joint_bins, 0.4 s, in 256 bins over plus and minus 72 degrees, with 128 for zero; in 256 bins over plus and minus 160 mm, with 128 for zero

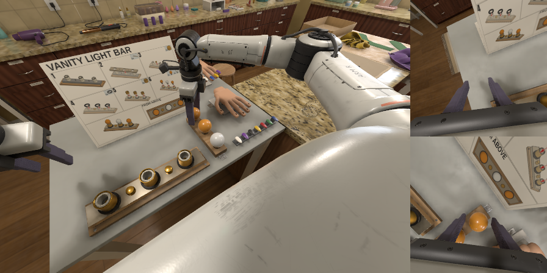R joints 88 40 -90 82 -92 88 -3, 535 -239 912, 0 0 -100, 72 -70 0, 76. L joints 86 46 -78 113 -108 95 53, 500 200 989, 34 6 -94, -18 -98 -13, 57. Torso joints 368. Base. Head -32 52. Camera 134 -40 1331, 53 -33 -78, -53 -85 0

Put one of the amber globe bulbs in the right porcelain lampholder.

128 128 128 128 128 128 128 92 128 128 128 128 128 128 128 114 128 128 128 128 128 128
